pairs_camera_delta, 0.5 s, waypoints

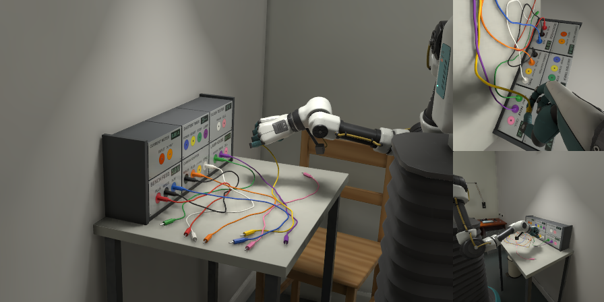R 93 -21 1761, -46 28 84, -83 20 -52, 1, tips 17 35 106, 20 57 108, 7 45 63, -10 43 56, -22 42 51. Base. Camera 621, 2 -95 -30

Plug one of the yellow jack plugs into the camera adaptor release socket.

position x=-100 y=+39 z=-63 rotation rx=+1.7 ry=-19.5 rz=-8.0 grip=-1 thumb thumb_x=+1 thumb_y=+9 thumb_z=-4 index index_x=+1 index_y=-9 index_z=-5 middle middle_x=+0 middle_y=+0 middle_z=+0 ring ring_x=+0 ring_y=+0 ring_z=+0 little little_x=+1 little_y=-1 little_z=+0 | base forward=+0 left=+0 turn_left=+0.0
